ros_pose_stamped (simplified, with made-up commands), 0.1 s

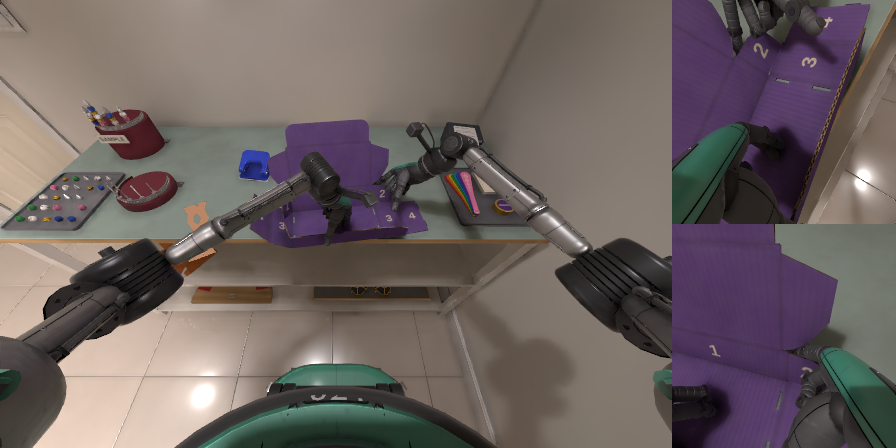R 570 -132 844, -41 55 -73, 90 13 -41, 96, tips 13 -29 115, 24 129 112, 6 43 75, -10 40 66, -22 40 58. L 479 1 813, -28 15 -95, -84 43 32, 87, tips 17 4 124, 21 -103 124, 7 -94 126, -10 -40 66, -21 -39 59. Base. Head 0 46. Camera 125 1 1301, 61 0 -79, 0 -100 0
right_pose: {position: {x: 0.5695, y: -0.1320, z: 0.8442}, orientation: {x: -0.656, y: -0.658, z: -0.052, w: 0.365}}
right_gripper: {position: 0.0960}
right_thumb: {thumb_x: 0.0131, thumb_y: -0.0288, thumb_z: 0.1153}
right_index: {index_x: 0.0236, index_y: 0.1287, index_z: 0.1117}
right_middle: {middle_x: 0.0057, middle_y: 0.0435, middle_z: 0.0746}
right_ring: {ring_x: -0.0096, ring_y: 0.0403, ring_z: 0.0662}
right_little: {little_x: -0.0218, little_y: 0.0395, little_z: 0.0580}
left_pose: {position: {x: 0.4786, y: 0.0006, z: 0.8130}, orientation: {x: 0.514, y: -0.843, z: -0.138, w: 0.084}}
left_gripper: {position: 0.0873}
left_thumb: {thumb_x: 0.0166, thumb_y: 0.0041, thumb_z: 0.1243}
left_index: {index_x: 0.0212, index_y: -0.1025, index_z: 0.1243}
left_middle: {middle_x: 0.0071, middle_y: -0.0939, middle_z: 0.1264}
left_ring: {ring_x: -0.0098, ring_y: -0.0402, ring_z: 0.0659}
left_little: {little_x: -0.0213, little_y: -0.0390, little_z: 0.0593}
base: {forward: 0.0000, left: 0.0000, turn_left: 0.000}
head: {pan: 0.001, tilt: 0.802}

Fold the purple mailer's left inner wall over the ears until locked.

right_pose: {position: {x: 0.5614, y: -0.1338, z: 0.8372}, orientation: {x: -0.646, y: -0.681, z: -0.106, w: 0.327}}
right_thumb: {thumb_x: 0.0129, thumb_y: -0.0312, thumb_z: 0.1139}
right_index: {index_x: 0.0246, index_y: 0.1317, index_z: 0.1097}
right_middle: {middle_x: 0.0055, middle_y: 0.0438, middle_z: 0.0754}
right_ring: {ring_x: -0.0097, ring_y: 0.0406, ring_z: 0.0655}
right_little: {little_x: -0.0214, little_y: 0.0394, little_z: 0.0585}
left_pose: {position: {x: 0.4813, y: 0.0123, z: 0.8022}, orientation: {x: 0.399, y: -0.894, z: -0.182, w: 0.090}}
left_gripper: {position: 0.0911}
left_thumb: {thumb_x: 0.0146, thumb_y: 0.0046, thumb_z: 0.1244}
left_index: {index_x: 0.0243, index_y: -0.0964, index_z: 0.1262}
left_middle: {middle_x: 0.0071, middle_y: -0.1079, middle_z: 0.1253}
left_ring: {ring_x: -0.0099, ring_y: -0.0402, ring_z: 0.0660}
left_little: {little_x: -0.0214, little_y: -0.0390, little_z: 0.0596}
base: {forward: -0.0001, left: -0.0001, turn_left: 0.000}
head: {pan: 0.001, tilt: 0.801}
